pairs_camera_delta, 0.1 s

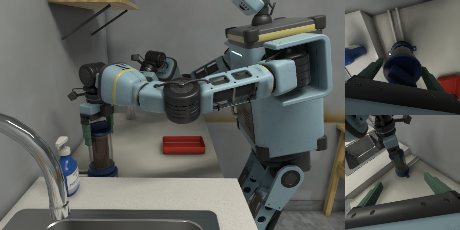R -159 -67 1036, -42 80 -43, -84 -17 51, 110. L -244 69 903, -1 94 34, 43 -30 85, 100. Base. Camera 1369, 1 -95 -32

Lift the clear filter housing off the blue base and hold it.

L: position x=+0 y=+0 z=+0 rotation rx=-0.2 ry=+26.3 rz=+9.5 | base forward=+0 left=+0 turn_left=+0.0
